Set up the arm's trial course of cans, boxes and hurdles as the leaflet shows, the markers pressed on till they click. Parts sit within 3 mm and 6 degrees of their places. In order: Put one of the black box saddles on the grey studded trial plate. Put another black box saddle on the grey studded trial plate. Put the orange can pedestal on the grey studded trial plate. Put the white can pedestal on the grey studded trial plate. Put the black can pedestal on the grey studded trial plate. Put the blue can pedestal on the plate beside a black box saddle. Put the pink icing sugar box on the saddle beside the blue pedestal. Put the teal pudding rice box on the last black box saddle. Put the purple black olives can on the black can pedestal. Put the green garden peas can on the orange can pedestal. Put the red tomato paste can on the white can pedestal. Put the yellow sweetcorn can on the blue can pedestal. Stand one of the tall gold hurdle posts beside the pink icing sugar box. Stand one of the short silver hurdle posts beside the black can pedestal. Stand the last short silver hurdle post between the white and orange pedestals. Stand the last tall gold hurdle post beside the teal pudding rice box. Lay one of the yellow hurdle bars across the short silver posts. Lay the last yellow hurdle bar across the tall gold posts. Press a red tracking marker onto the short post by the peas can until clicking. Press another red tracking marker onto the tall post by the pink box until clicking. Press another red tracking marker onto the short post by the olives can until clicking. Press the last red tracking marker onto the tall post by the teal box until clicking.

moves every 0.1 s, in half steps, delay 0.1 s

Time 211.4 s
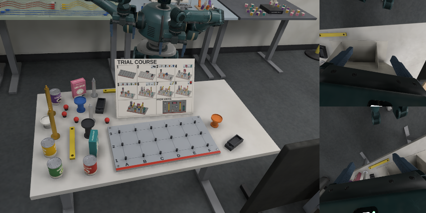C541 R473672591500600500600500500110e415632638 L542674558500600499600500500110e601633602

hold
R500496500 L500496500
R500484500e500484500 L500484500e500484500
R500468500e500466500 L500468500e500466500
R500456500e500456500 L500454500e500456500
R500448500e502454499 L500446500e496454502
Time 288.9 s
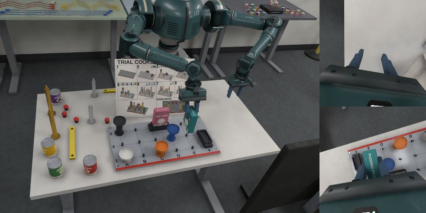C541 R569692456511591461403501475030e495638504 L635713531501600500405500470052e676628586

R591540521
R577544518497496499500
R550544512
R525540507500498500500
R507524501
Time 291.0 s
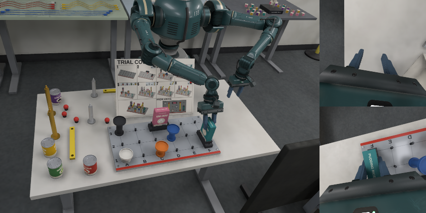C541 R589711460512591461404501471030e513648507 L635713531500600500405500470052e676628586

R500502500500500500512
R500496500
R500476500
R500452500
R496434502
R489428505503500501530
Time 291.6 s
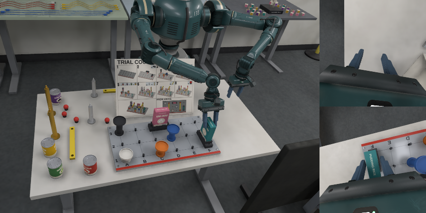C541 R589704460512591461404501471042e511643506 L635713531500600500405500470052e676629586

R471444508503498501500
R449468512505496502500
R423488518507494501500
R404496524510492503500e398486494
R393500529510492504500
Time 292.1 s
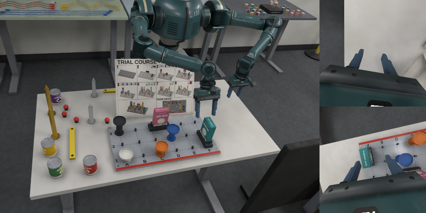C541 R576694464513593465405501468072e493638504 L635713531500600500405500470052e676628586

R393500529510492504500
R393502529510492504500
R391500529510492504500
R391500529510492504500
R393500529510492504500
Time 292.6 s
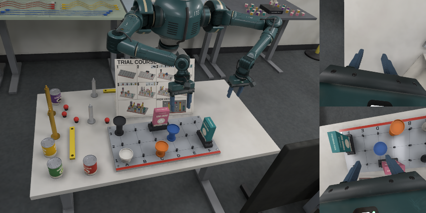C541 R550693471512596473408500461072e471637507 L635713531500600500405500470052e676628586

R391500529511490506500
R390500528511490506500
R390500528510492504500
R391500529510492504500
R393500529509492507500
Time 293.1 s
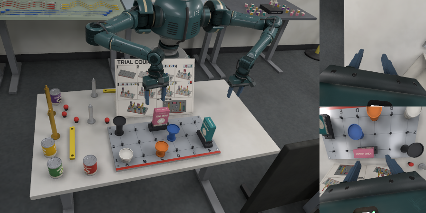C541 R517693479510598483412501453072e442637524 L635713531500600500405500470052e676628586

R392500527509492507500
R390500528510492504500
R391498529510492504500
R393498529509492507500
R392500527509492507500
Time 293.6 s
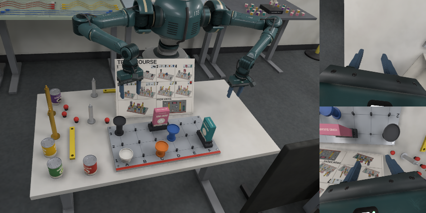C541 R488693487506600492416501446072e427636543 L635713531500600500405500470052e676628586

R392500527509492507500
R390500528509492507500
R390502528507492508500
R392508527507492506500
R392516527509492507500
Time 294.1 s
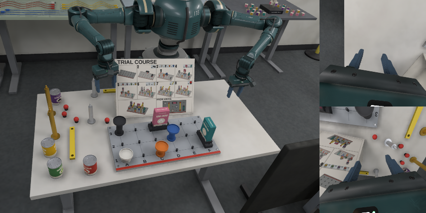C541 R461693494501600499420500441072e420636558 L635713531500600500405500470052e676628586

R395524528509492507500e489504548 Le499500498
R395526528507492508500e491504541
R394526526507492508500e493500535
R394526526507492508500e493498531
R394528526507492508500e494498528
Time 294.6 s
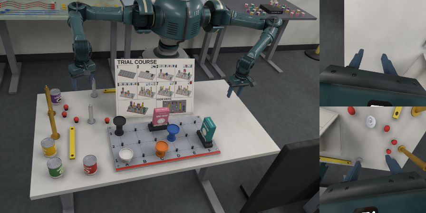C541 R429699502494600507425500434072e417635572 L635713531500600500405500470052e676628586

R394526526507492506500e496498521
R396528525507492508500e499498513
R404528524506492508500e499498507
R416530521505492507500e499498503
R441534515e500500496
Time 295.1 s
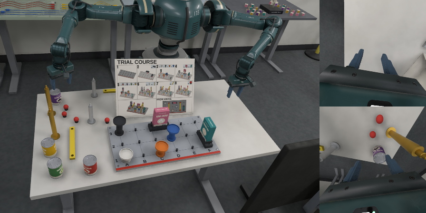C541 R404706509488598512430500429072e417635575 L635714531500600500405500470052e676628586

R468536507502498504500e501500491
R486524503e500500494
Re499502498
hold
hold
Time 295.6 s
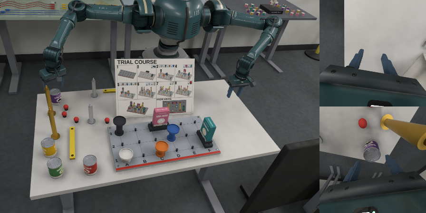C541 R395713511485598514431500427072e417635574 L635714531500600500405500470052e676628586

hold
hold
R502514499
R500530500
R500544500
R500548500
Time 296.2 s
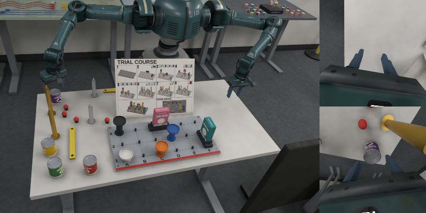C541 R395716511485598514431499427072e417635573 L635713531500600500405500470052e676628586

R500544500
R500534500500500500466
R500520500
hold
hold
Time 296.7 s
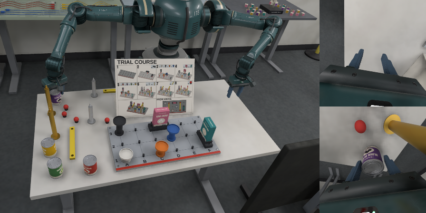C541 R395726511485598514431500427054e418636568 L635713531500600500405500470052e676628586

R500500500
hold
hold
R501478502
R504454500
R521434498500504500500
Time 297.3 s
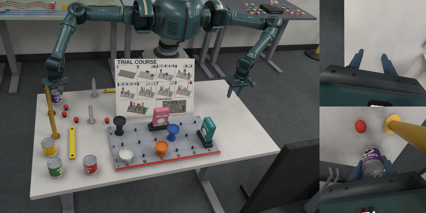C541 R395725511485598514431500427052e418636569 L635713531500600500405500470052e676628586

R542426496500510500500
R567432494500514500500e496500521
R585442491500518500500e499506507
R595452485502520499500e501504491
R600456481502522499500e503504475
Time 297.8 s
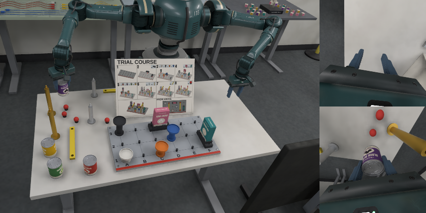C541 R411706509486598515423499436052e417635574 L635713531500600500405500470052e676628586

R600456476502522499500
R596456471500522500500
R594456466500522500500
R593456462500522500500
R592460456499522498500
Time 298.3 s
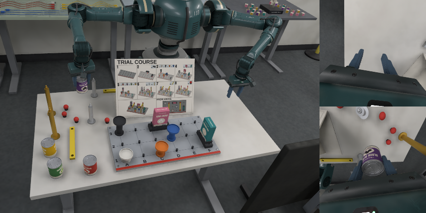C541 R435695503489598517413499451052e418636565 L635713531501600500405500470052e676628586

R592468451499522498500
R589482444502524499500
R587496438500524500500
R585508433500524500500
R582514430500522500500
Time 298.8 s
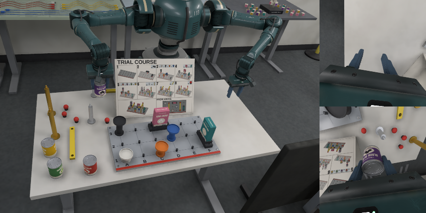C541 R462689487495598520404500473052e429636539 L635713531501600500405500470052e676628586

R577516425500522500500e561500421
R572518423497522499500e565496426
R561520427497520499500e567504436
R549522439498516501500e559510450
R529530460498510501500e542512466
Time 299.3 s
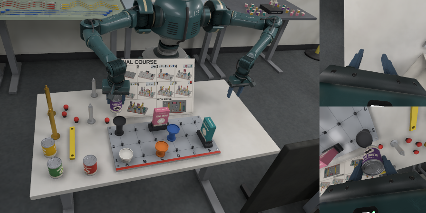C541 R481694467499598521400501493052e447637520 L635714531501600500405500470052e676628586

R512536478498504501500
R501524493
R501506497
hold
hold
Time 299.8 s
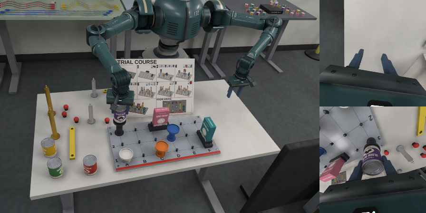C541 R484700463500598521400500496052e450639518 L635713531500600500405500470052e676628586

R498502501
R498506501
R498510501
R500510500
R500510500
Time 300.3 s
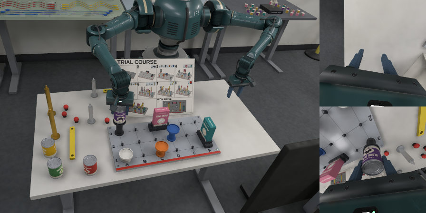C541 R484702463500598521400500496052e450639518 L635713531500600500405500470052e676628586

R500510500
R500508500
hold
hold
R500502500500500500512
R500496500 L500496500
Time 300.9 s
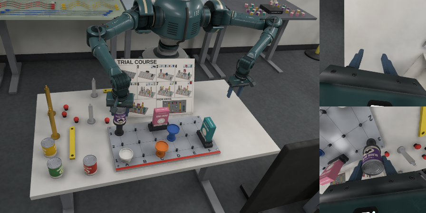C541 R484703463500598521400500496052e450640518 L635713531500600500405500470052e676628586

R500478500 L500478500
R500454500 L500460500
R500432500 L500454500
R500424500 L500460500
R500434500 L500476500
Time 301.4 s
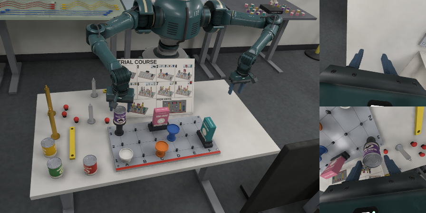C541 R484692463500598521400501496064e449636518 L635705531501600500405500470052e677625589

R500450500
R500472500
hold
hold
hold
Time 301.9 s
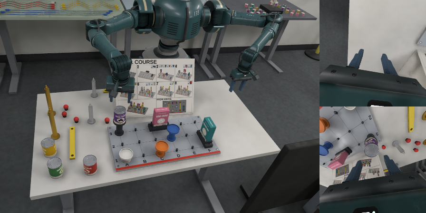C541 R484683463500598521400500496064e449633518 L635703531500600500405500470052e677625589

B500499500
B500495500
B500489500
B500483500
B500478500
B500474500
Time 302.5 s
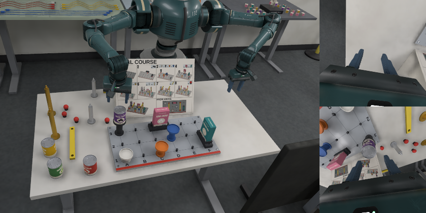C541 R479683461499598521400500496064e443633516 L630703529500600500405500470052e670625587

B500471500
B500468500
B500465500
B500464500
B500464500
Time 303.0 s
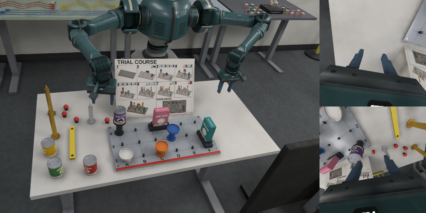C541 R462683457500598521400500496064e426633511 L614703525500600500405500470052e653625582

B500465500
B500466500
B500468500
B500472500
B500476500
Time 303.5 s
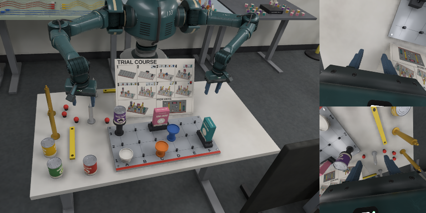C541 R445684451500598521400500496064e409633506 L596703519501600500405501470052e636625577

B500481500
B500486500
B500492500
hold
hold
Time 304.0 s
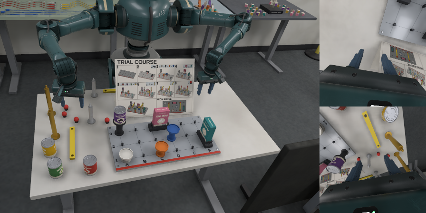C541 R437684449500598521400501496064e402633504 L588703517501600500405501470052e630625575

hold
hold
hold
R498500486494502500508
R495502467485506500500
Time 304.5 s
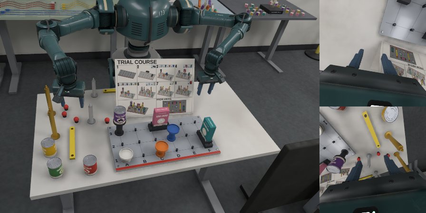C541 R437684449500598520400500496064e403633504 L588703517501600500405500470052e630625575

R491514452478508498500
R487528443471510499500
R486536434468510500500
R486538430467510503500
R488538427467510503500
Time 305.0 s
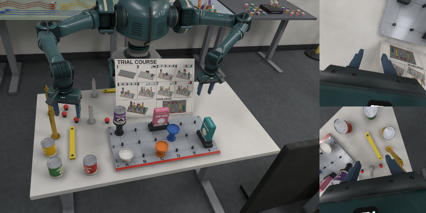C541 R434690434500600496400501505072e403636504 L588703517501600500405500470052e630625575

R486538428467512503500
R485538431467512503500
R485538431465510504500
R486538428465510504500
R486536430466510505500
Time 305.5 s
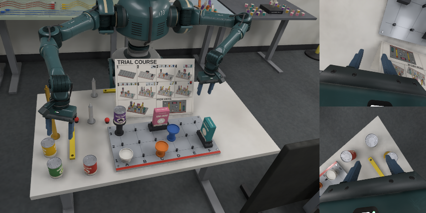C541 R431699417496595470401500514072e405640503 L588703517501600500405500470052e630625575

R485538437468510507500
R488540444472510505500
R490542461480508504500
R495538478488504503500
R499524492
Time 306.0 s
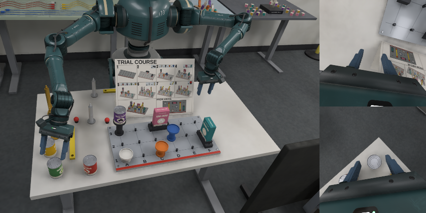C541 R427710401488584447403501523072e411648500 L588703517501600500405500470052e630625575

hold
hold
hold
R499516498
R499532498
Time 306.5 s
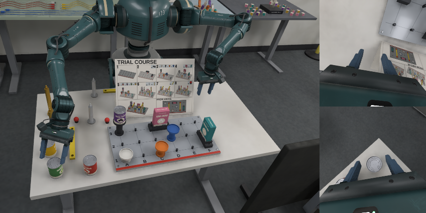C541 R427712400487583445403501524072e412648500 L588703517500600500405500470052e630625575

R500546500
R500550500
R500544500
R500532500500500500466
R500518500
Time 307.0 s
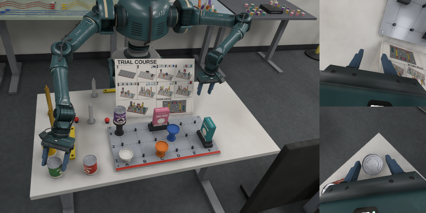C541 R427725400487583446403501524070e416654499 L588703517501600500405500470052e630625575

hold
R500502500
hold
hold
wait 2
R500480500
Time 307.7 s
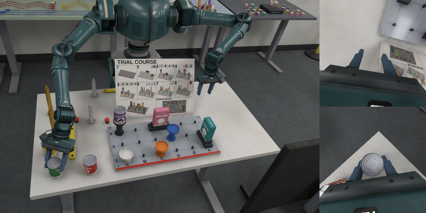C541 R427726400488583446403501524051e417655499 L588703517500600500405500470052e630625575

R503456501
R517430504
R530416509500498500500e474452504
R547412513
R557420518500498500500
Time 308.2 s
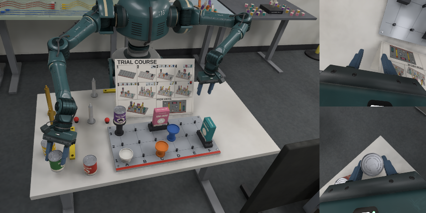C541 R431710401488583445403500523051e411645500 L588704517500600500405500470052e630625575

R569444521500498500500
R582468525499498498500
R594488529500496500500
R599496531500496500500
R603498531500496500500
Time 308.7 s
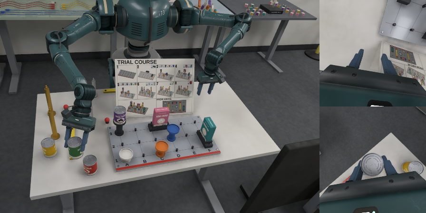C541 R453700408489583445402500520051e415642497 L588703517501600500405500470052e630625575

R603498531500496500500
R603500531502496499500e551496481
R602502532502496499500e555498482
R602500532500496500500e557500485
R602502534500496500500e563500485
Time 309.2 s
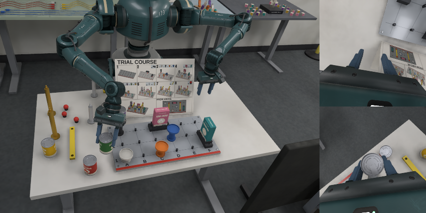C541 R478700416491583445401501517051e426642493 L588703517501600500405500470052e630625575

R602502532500496500500
R602502532500496500500
R603498531499496498500
R602500534500496500500
R602502532500496500500
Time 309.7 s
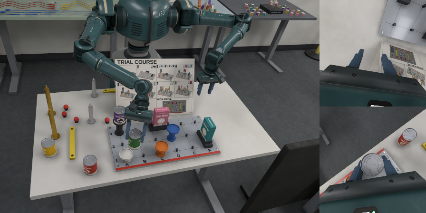C541 R506701424493583445401501514051e444643490 L588703517501600500405500470052e630625575

R599504531500496500500
R587506527
R570512523499498498500
R545524516
R525532507498498501500
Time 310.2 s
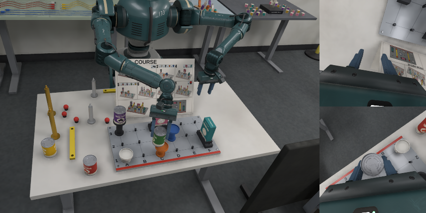C541 R532703432495583445401501511051e467646493 L589703517501600500405500470052e630625575

R510522503
hold
hold
hold
R500500500
R500504500
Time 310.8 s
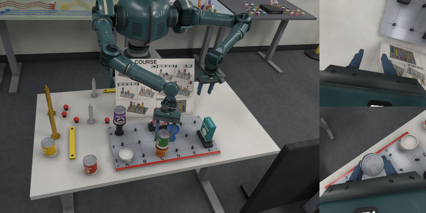C541 R534707433495583445401501510051e469648494 L588703517500600500405500470052e630625575

R500508500
R500510500
R500510500
R500510500
R500508500
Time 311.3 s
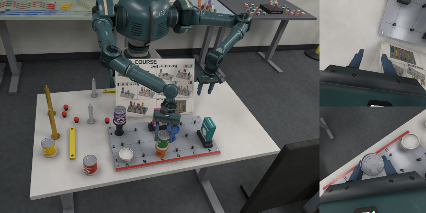C541 R533710433495583445401501510051e469649494 L588703517500600500405500470052e630625575

R500504500
hold
hold
R500500500500500500512
R500496500
R500476500
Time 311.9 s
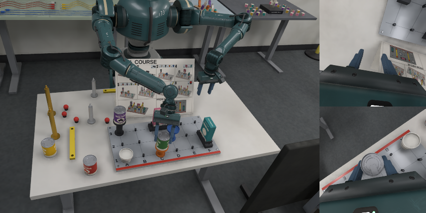C541 R533710433495583445401501510062e469649494 L588703517500600500405500470052e630625575

R498452501
R495436498
R487434495502500499509
R467452488503502501500
R445474481504504500500
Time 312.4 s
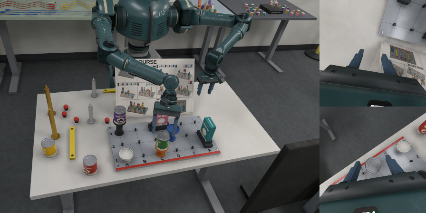C541 R530696432495583445401501511072e464642492 L588703517500600500405500470052e630625575

R423492471506504500500
R408500466506504500500
R399508464506504500500
R397516464508506499500
R399522465508506499500
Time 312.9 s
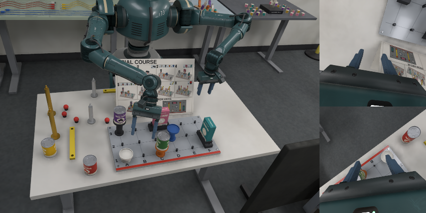C541 R505696423493587451401501515072e446642490 L588703517500600500405500470052e630625575

R401526463506506500500e443502504
R401526463506506498500
R399526464506506498500
R399526465508504499500
R402526467508504499500
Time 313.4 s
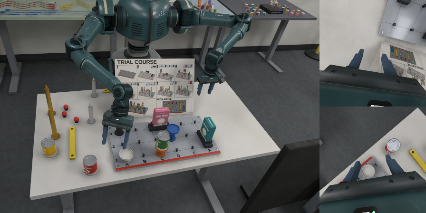C541 R478703413492590457402501520072e432644492 L588703517500600500405500470052e630625575

R409526468506506500500
R420530472504504500500
R444536480502502499500
R471536488502502499500
R490524497
